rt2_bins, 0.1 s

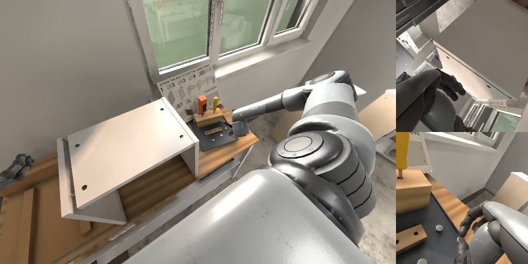R 445 -510 801, 23 9 -97, 34 -94 -1, 2, tips 17 32 107, 25 57 109, 6 44 66, -13 41 60. L 496 274 1208, 73 -68 -8, 62 62 48, 64, tips 17 -7 124, 27 -87 125, 6 -87 124, -16 -87 121. Base. Head -33 54. Camera 112 -40 1518, 50 -32 -80, -54 -84 0

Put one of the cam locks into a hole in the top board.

0 129 129 140 128 128 132 254 128 128 128 128 128 128 128 128 128 128 128 128 128 128 128 128 128 128 85 128 128 128 128 128 128 128 128 128 128 128 128 128 128 128 128 128
